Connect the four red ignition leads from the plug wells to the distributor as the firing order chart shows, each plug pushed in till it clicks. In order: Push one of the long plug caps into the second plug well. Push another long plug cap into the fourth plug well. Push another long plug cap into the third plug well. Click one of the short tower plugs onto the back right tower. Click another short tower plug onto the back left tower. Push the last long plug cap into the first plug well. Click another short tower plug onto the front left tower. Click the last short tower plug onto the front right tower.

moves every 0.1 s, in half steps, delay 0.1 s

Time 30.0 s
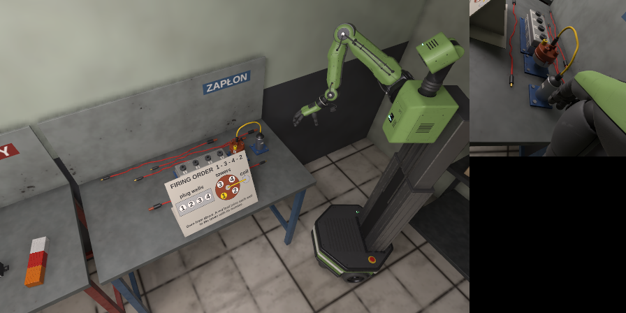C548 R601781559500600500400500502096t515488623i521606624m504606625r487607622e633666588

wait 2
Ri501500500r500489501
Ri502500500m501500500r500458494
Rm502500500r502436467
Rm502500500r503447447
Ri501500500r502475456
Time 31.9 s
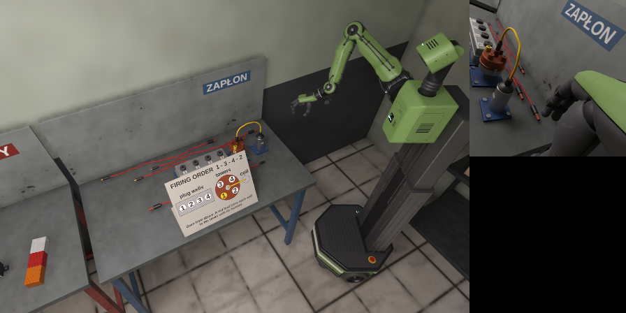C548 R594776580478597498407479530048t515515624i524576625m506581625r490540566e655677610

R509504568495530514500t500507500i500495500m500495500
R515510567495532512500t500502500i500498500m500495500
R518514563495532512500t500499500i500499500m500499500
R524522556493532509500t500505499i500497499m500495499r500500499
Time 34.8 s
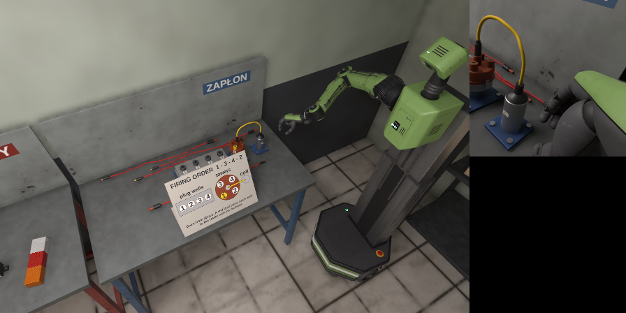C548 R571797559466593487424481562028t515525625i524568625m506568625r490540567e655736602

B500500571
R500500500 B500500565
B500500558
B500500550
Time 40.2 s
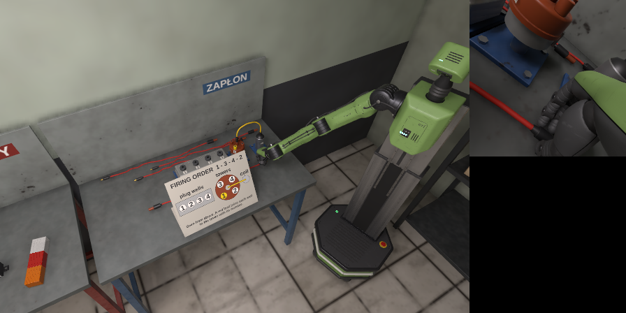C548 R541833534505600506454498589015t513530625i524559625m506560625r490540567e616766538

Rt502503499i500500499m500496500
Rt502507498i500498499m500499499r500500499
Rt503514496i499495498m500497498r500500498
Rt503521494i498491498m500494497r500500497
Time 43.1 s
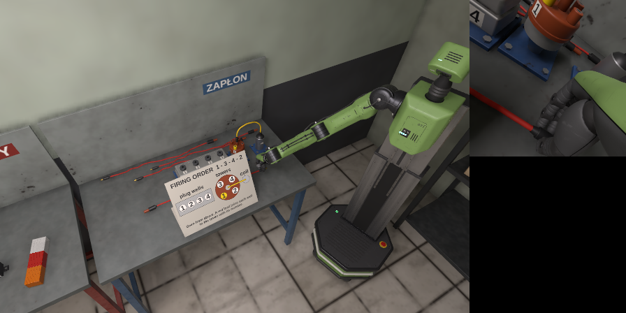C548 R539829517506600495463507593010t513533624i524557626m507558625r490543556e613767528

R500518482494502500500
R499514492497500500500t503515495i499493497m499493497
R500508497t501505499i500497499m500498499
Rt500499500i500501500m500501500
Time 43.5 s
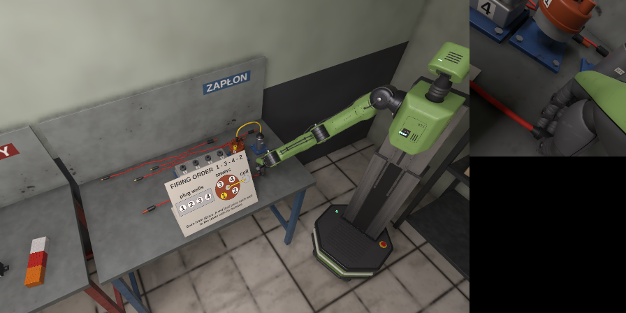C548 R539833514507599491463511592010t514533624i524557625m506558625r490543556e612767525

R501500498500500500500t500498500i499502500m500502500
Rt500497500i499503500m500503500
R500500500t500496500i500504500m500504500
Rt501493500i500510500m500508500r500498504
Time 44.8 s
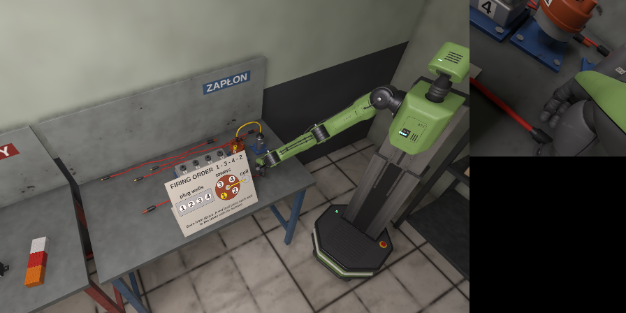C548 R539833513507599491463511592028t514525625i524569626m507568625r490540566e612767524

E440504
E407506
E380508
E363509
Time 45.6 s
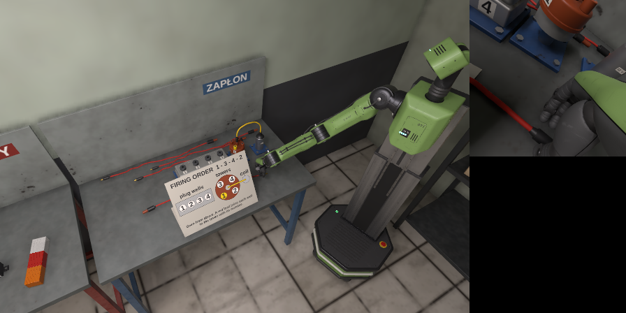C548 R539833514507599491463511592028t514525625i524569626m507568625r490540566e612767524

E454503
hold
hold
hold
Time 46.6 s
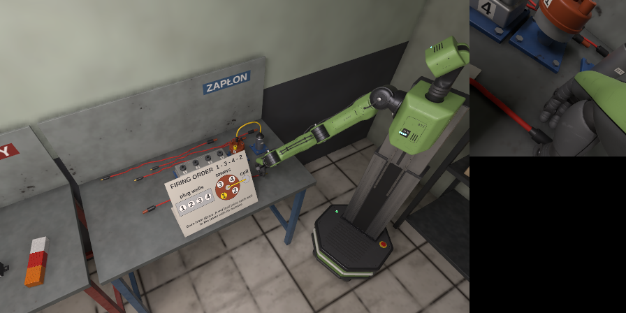C548 R539829514506600492463509593032t515523625i524570626m507570625r490540566e612766526

R489412522512488504500
R487412531515482505500
R483416537517478506500
R484420536517474506500
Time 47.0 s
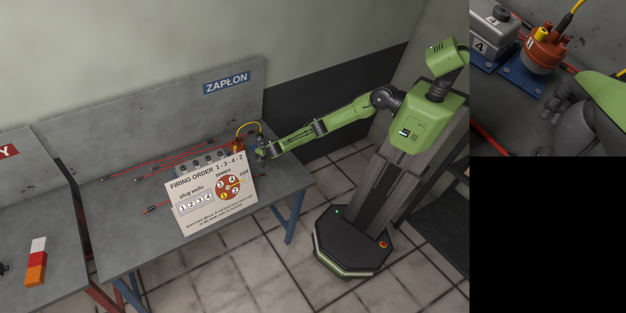C548 R536813518503600501455501590036t515521625i524573626m507572625r490540566e611764533

R487426531519472505500
R491430527519472505500
R493432525519472505500
R495436519519474505500
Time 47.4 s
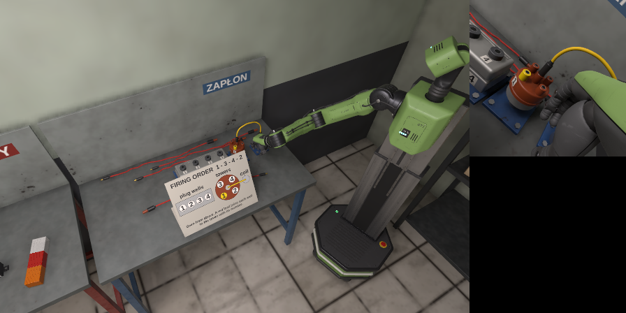C548 R533794527496598517436484576036t515521625i524573626m507572625r490540566e610756547

R497438514520474503500
R501442508520474503500
R502444506520474503500
R505444502522474502500
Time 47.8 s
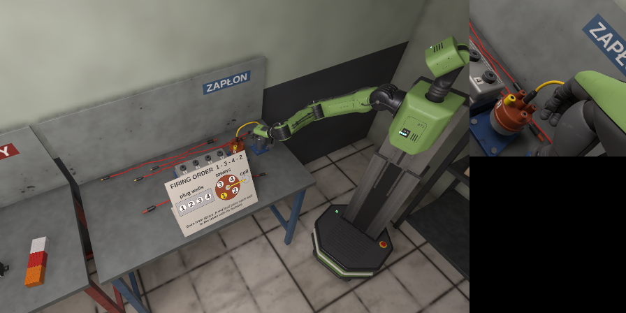C548 R532782530490595529425474560036t515521625i524573626m507572625r490540566e609751553

R506446500522474500500
R509450496522474500500
R510452494523474499500
R512454491523474499500
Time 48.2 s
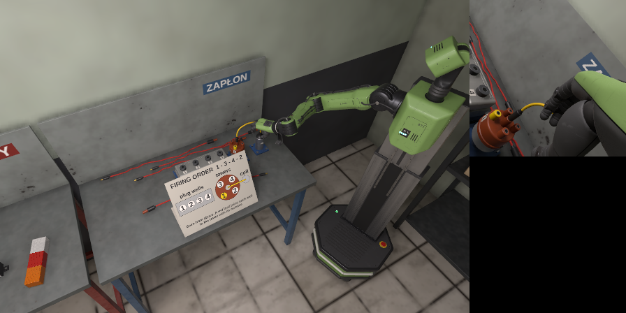C548 R533770531482589542415464539036t515521625i524573626m507572625r490540566e609744560

R514456488522476500500
R516458487522476500500
R516460485523476499500
R517466484521478498500
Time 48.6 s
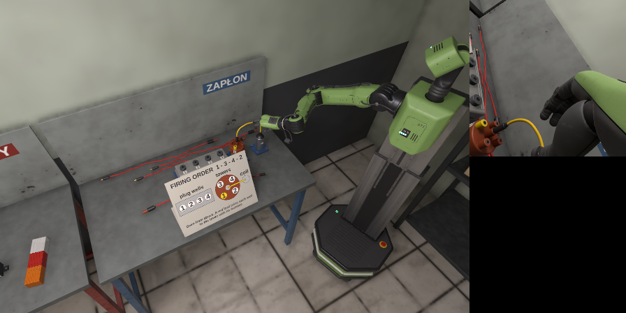C548 R536760529473581552410460515036t515521625i524573626m507572625r490540566e608736565

R516472485519480499500
R513478488514484499500
R512484491511490500500
R507492495506494500500
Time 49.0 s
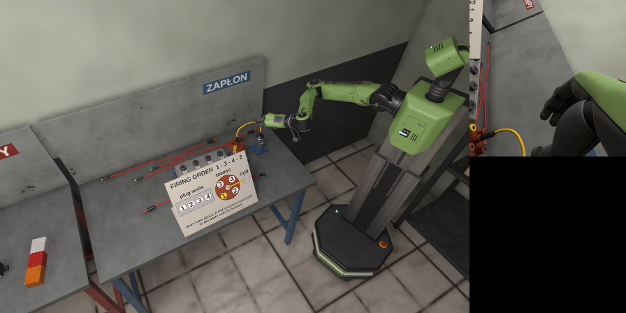C548 R539753526464572559409460494036t515521625i524573626m507572625r490540566e607729568

hold
hold
B500500501
B501500508
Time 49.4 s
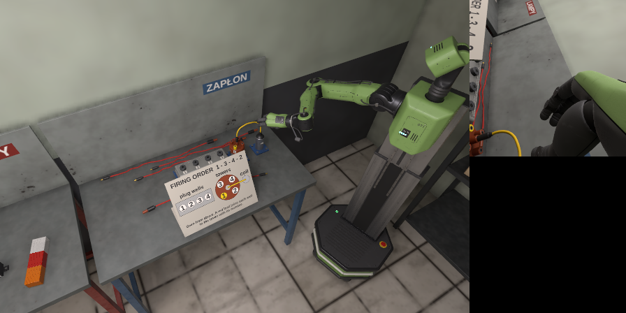C548 R540752525463571560409460492036t515521625i524573626m507572625r490540566e607729568

B502500521
B503500535
R498500494 B504500548
B504500559
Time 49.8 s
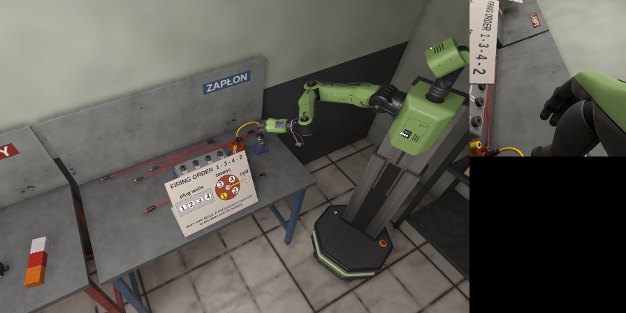C548 R536752508458571556410460483036t515521625i524573626m507572625r490540566e599729557

R501498496 B505500567
R501498498500500500500 B506500571
B506500572
B506500570
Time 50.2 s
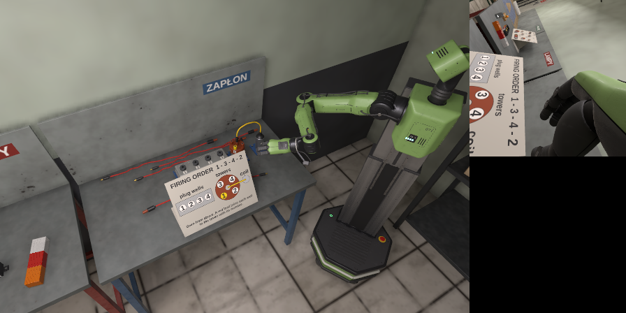C548 R535752474448572547415460467036t515521625i524573626m507572625r490540566e590729538

R502500500 B505500566
B505500559
B504500549
B503500536
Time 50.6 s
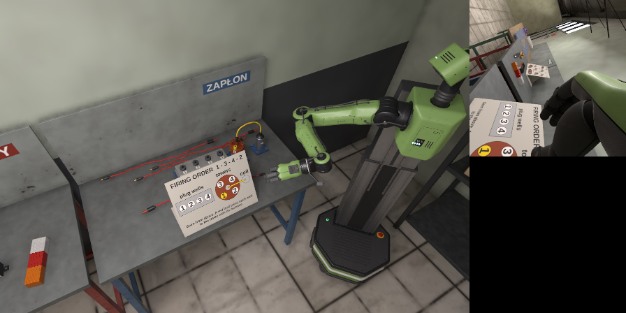C548 R541752440440571536423460451036t515521625i524573626m507572625r490540566e582729511

R500500502 B502500522
R499500504
R499500504 B503500497
B508500488
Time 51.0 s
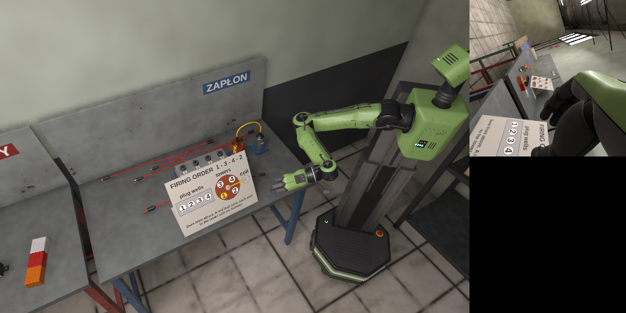C548 R544752430438571533426460446036t515521625i524573626m507572625r490540566e580729501

R500500500500500500500 B514500481
B520500475
B525499470
B530499463
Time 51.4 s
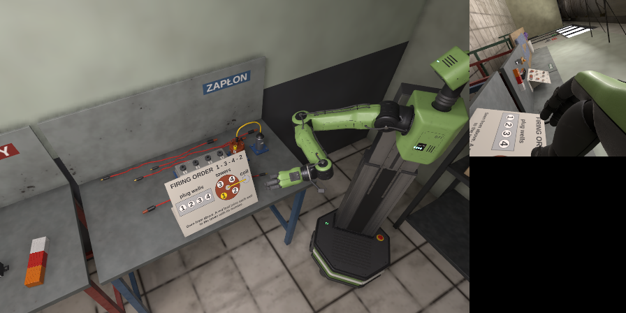C548 R539752434440571537422460451036t515521625i524573626m507572625r490540566e579729502

B534499458
B539498452
B544498445
R498502500 B548498441
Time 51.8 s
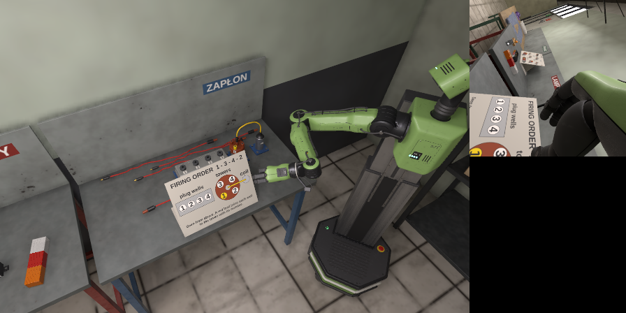C548 R527752443446571545416460463036t515521625i524573626m507572625r490540566e577729504

B551497437
B555497431
B558496428
B560496425
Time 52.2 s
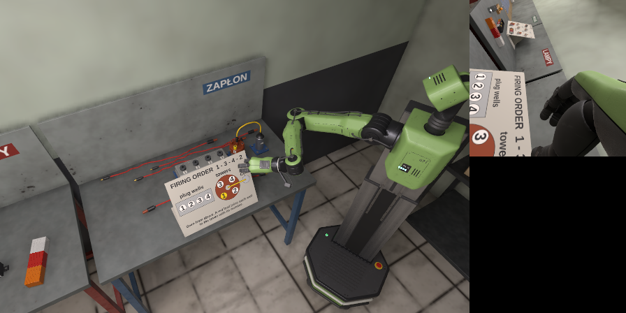C548 R513752457456571555411460480036t515521625i524573626m507572625r490540566e574729508

R500500500500502500500 B562495423
B564495421
R499500503500500500500 B566495419
B567495419
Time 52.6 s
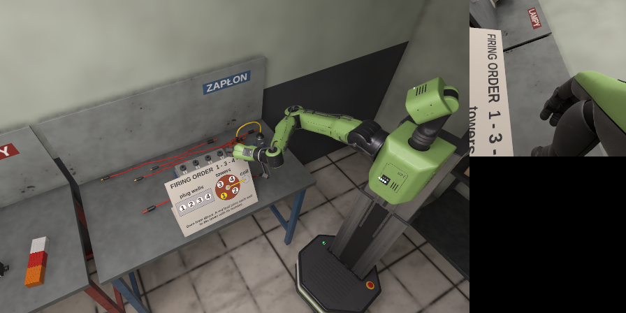C548 R499752482473571565409460506036t515521625i524573626m507572625r490540566e572729514

B567495417
B566494418
R501500502 B566494418
B565495421
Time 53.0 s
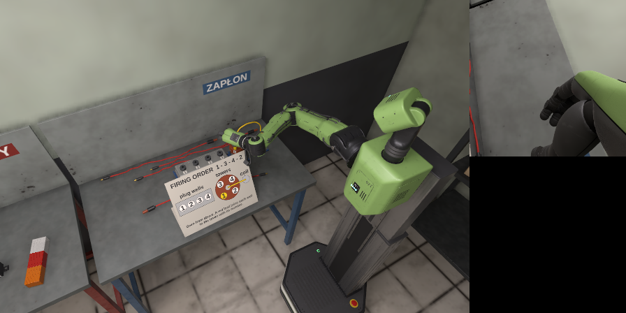C548 R493752508490571570413460529036t515521625i524573626m507572625r490540566e571729520

B564495423
B562495424
B559495427
B556495431
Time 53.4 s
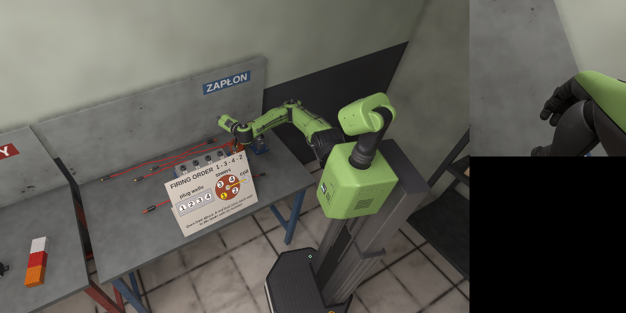C548 R492752532507571570422460549036t515521625i524573626m507572625r490540566e572729525

B553496436
B550496441
B546497445
B542497450
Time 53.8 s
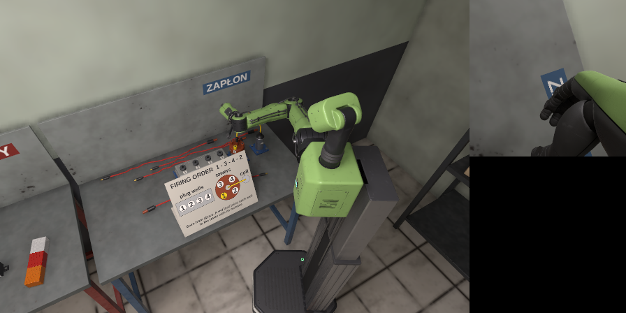C548 R496752549519571568432460561036t515521625i524573626m507572625r490540566e573729529

B537497456
R502498501 B533498462
B528498470
B523499476
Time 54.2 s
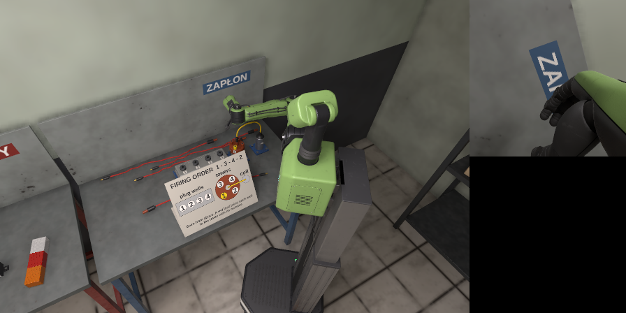C548 R501752563528571564441460570036t515521625i524573626m507572625r490540566e575729532

B517499484
R501498496500498500500 B511499489
R501498496 B506499493
B503499501
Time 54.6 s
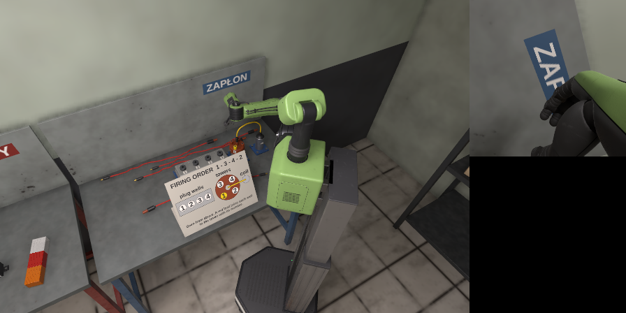C548 R502752568531571563444460573036t515521625i524573626m507572625r490540566e574729533

B507499514
B515500531
R492502500 B522500549
B527501564
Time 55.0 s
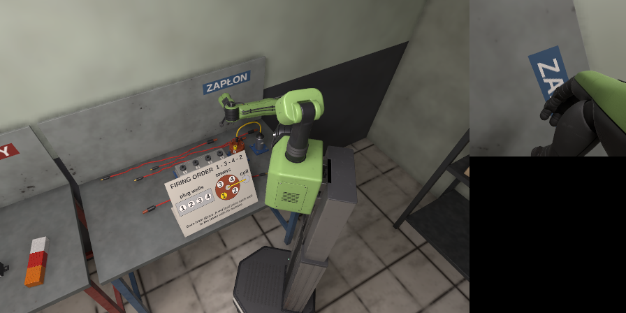C548 R491752565527571565441460570036t515521625i524573626m507572625r490540566e567729534

R492500498 B530502573
B530502574
B527502567
B522501555
